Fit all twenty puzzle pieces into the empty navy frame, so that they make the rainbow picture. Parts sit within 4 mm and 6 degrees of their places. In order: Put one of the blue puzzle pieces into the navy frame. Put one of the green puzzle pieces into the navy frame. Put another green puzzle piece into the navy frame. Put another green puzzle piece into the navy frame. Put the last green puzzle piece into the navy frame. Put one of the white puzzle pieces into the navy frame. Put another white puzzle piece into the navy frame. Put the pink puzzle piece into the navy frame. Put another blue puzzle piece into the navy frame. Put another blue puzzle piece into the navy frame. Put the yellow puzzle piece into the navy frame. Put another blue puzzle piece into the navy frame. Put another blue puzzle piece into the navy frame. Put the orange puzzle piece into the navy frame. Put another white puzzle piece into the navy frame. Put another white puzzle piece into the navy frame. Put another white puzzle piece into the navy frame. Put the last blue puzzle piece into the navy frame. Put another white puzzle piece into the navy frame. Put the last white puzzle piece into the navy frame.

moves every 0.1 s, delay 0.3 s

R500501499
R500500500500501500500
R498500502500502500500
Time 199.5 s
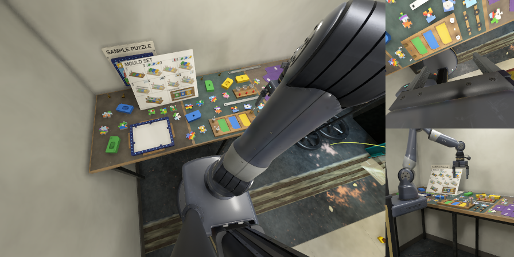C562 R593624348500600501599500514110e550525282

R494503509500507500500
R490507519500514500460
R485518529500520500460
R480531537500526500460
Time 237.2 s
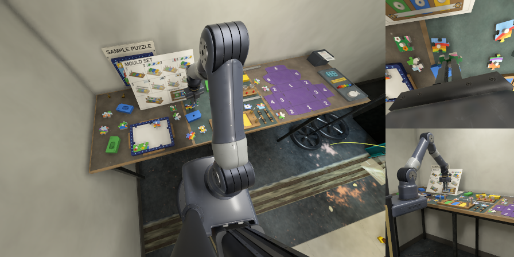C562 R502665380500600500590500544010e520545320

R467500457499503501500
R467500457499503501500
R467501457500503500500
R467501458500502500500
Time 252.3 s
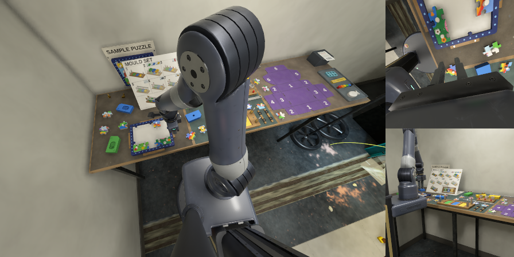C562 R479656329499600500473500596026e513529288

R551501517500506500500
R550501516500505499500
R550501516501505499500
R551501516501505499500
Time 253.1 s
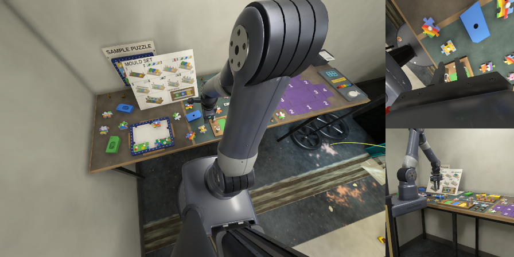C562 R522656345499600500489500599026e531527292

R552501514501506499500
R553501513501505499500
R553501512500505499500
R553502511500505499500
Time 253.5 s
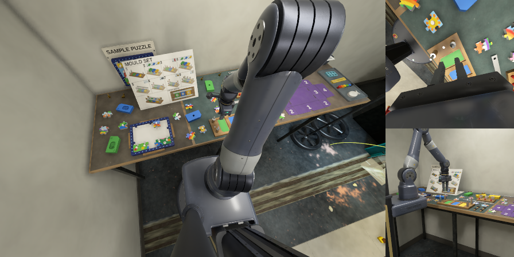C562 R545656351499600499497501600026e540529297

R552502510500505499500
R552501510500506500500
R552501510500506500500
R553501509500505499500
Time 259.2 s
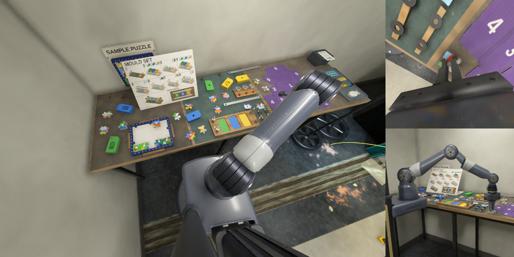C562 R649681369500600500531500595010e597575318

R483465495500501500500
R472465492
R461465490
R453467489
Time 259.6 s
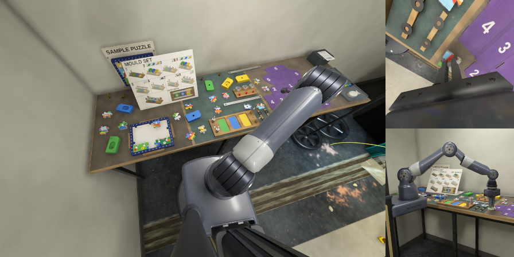C562 R648672369500600501531499595010e594569316

R449476488
R448487487499501501500
R448495488
R448499488500501500500
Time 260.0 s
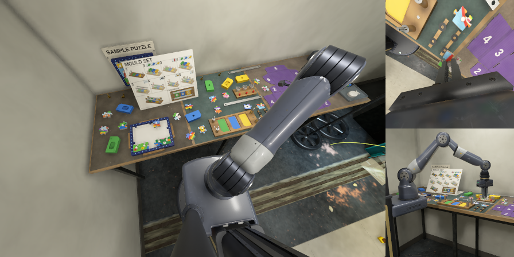C562 R632656366500600501532499595010e582552310

R448500488
R448500488
R448501488500501501500
R448501487
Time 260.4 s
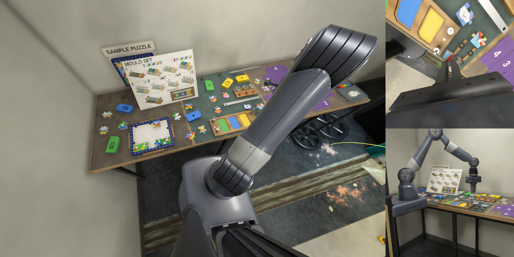C562 R610653361500600500534500594010e569540305

R449500487
R449500488
R449501489500501500500
R449501488
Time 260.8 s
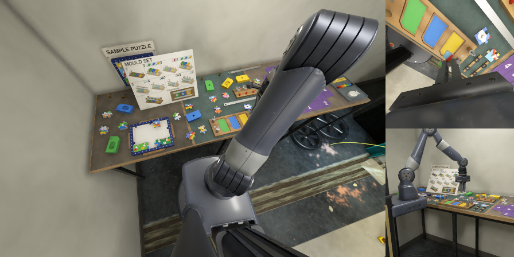C562 R587653356500600500535500594010e557533300

R450500488
R450500488500501501500
R448500488
R449500488
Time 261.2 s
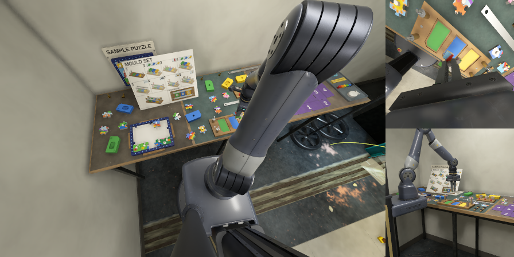C562 R564653352501600500536500593010e547529295

R450501488
R450501489501501501500
R449500489
R448500489
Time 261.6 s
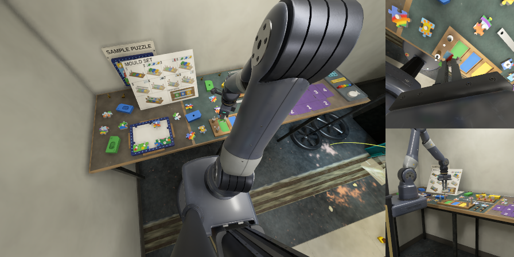C562 R541653347501600500537500593010e538527291

R448500489500501500500
R449501490
R448501489
R448500489500501501500
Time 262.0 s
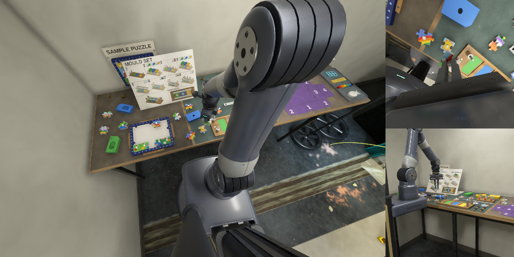C562 R518653342500600500537500593010e530526288

R448500489
R448501489
R447500490500501501500
R447500490
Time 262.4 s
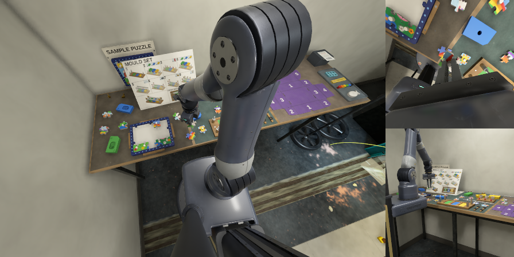C562 R496653337501600500539499592010e522527287

R448501489
R448501489
R448500490500501501500
R448500490
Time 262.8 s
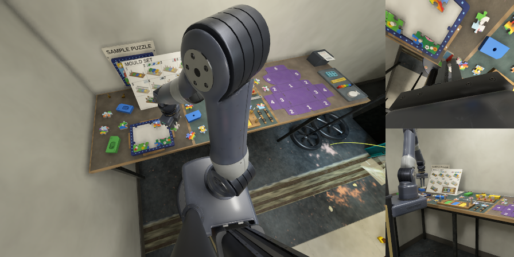C562 R473652333501600500540500592010e512529288

R449500489
R449501488500501500500
R450504489
R452509489500501501500
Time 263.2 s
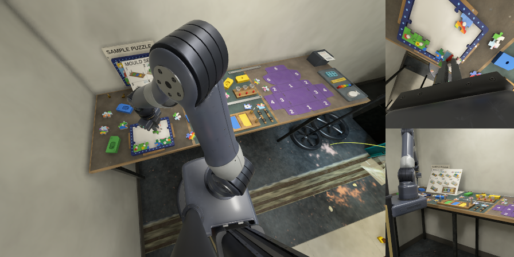C562 R450653328500600500541500591010e500534289

R461519491
R470529493
R482534496
R492532497
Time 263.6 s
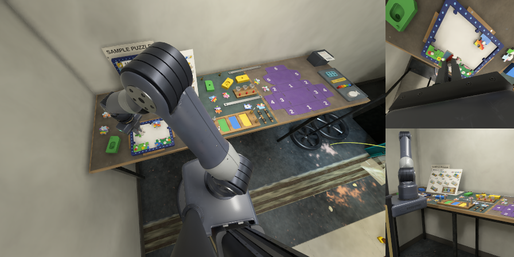C562 R427654323501600500542500591010e487542289

R498523498
R501512499
hold
hold
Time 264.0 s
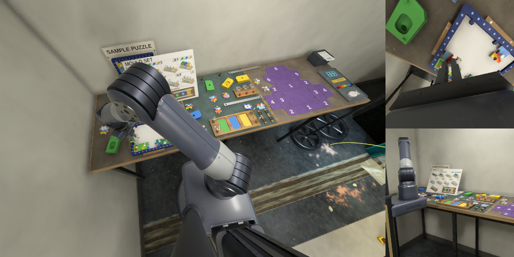C562 R418668321500600500542500591010e476552291

R501500499
hold
hold
hold
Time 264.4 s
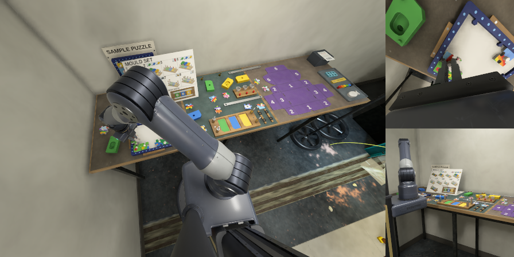C562 R418671321500600500542500591010e475553292

hold
R503501500
hold
R502500499
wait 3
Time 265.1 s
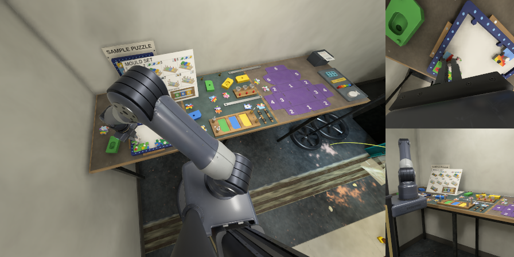C562 R418671322500600500542500591010e475553292

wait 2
R501502499
R501504498
R501508498
R501511498
R501511498
R501509498
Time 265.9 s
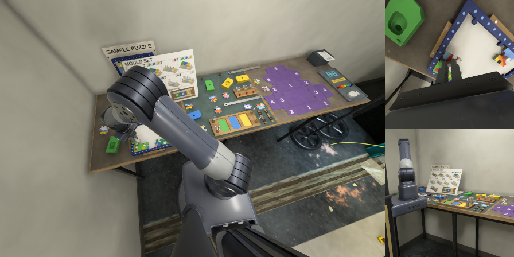C562 R418672321500600500542500591010e474553292

R501508499
R501506499
R501504499
hold
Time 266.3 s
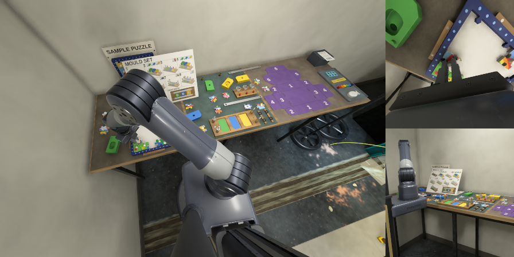C562 R418676321500600500542500591010e472556292

hold
hold
R501501499500500500516
hold
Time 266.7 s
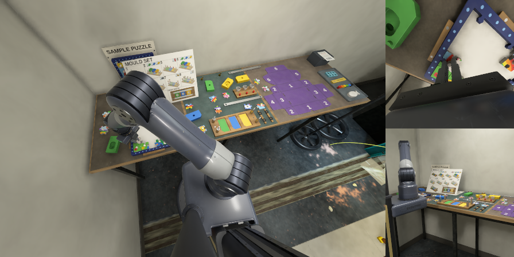C562 R418678321500600500542500591010e472557293

hold
R501500499
hold
hold
hold
